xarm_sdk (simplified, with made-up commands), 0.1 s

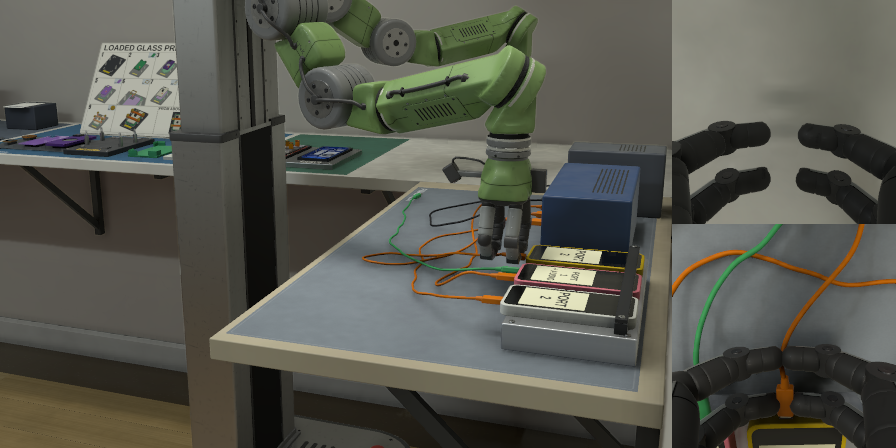R 499 -338 882, -1 0 -100, -1 100 0, 0, tips 19 -7 131, 18 6 131, -18 11 129, -18 -11 130. L 364 440 920, 0 0 -100, -1 100 0, 18, tips 18 16 130, 18 -17 130, -18 -17 130, -18 17 130. Base. Camera 713 -1482 1251, -37 89 -26, 93 37 -2
right.set_servo_cartesian([499.1, -338.0, 882.1, -179.9, -0.3, -179.6])
right.set_gripper_position(0)
right.move_thumb(18.5, -7.1, 130.5)
right.move_index(18.4, 6.1, 130.6)
right.move_middle(-18.4, 11.4, 129.4)
right.move_ring(-18.4, -11.0, 129.6)
left.set_servo_cartesian([364.1, 440.3, 920.1, -179.9, 0.0, -179.7])
left.set_gripper_position(118)
left.move_thumb(18.1, 16.5, 130.3)
left.move_index(18.4, -17.0, 130.2)
left.move_middle(-18.4, -17.1, 130.4)
left.move_ring(-18.4, 16.9, 130.5)
base.move(0.0, 0.0, 0.0)

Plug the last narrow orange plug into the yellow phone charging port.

right.set_servo_cartesian([505.2, -337.9, 884.4, -179.9, -0.2, -179.5])
right.move_thumb(18.5, 8.0, 119.0)
right.move_index(18.4, -16.6, 113.1)
right.move_middle(-18.4, -9.7, 116.0)
right.move_ring(-18.4, 10.2, 114.7)
left.set_servo_cartesian([364.7, 440.3, 919.7, -179.9, -0.1, -179.7])
left.set_gripper_position(117)
left.move_thumb(18.1, 16.4, 130.3)
left.move_index(18.4, -16.8, 130.1)
left.move_middle(-18.4, -17.4, 130.4)
left.move_ring(-18.4, 17.2, 130.5)
base.move(-0.2, 0.0, 0.0)
